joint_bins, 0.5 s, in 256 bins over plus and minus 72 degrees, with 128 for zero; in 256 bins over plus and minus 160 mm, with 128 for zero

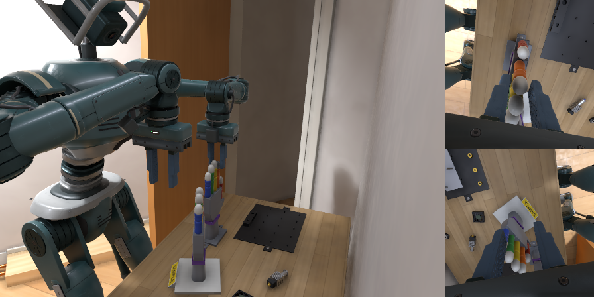R joints 94 50 -75 122 -78 104 -16, 360 -179 301, 0 0 -100, -100 -1 0, 35. L joints 84 41 -79 125 90 -99 -6, 350 128 228, 1 1 -100, 100 1 1, 24. Torso joints 438. Base. Camera 721 -747 596, -36 88 -32, 92 38 3

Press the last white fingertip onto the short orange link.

128 128 128 128 128 128 128 82 129 128 129 128 130 127 128 138 128 128 128 128
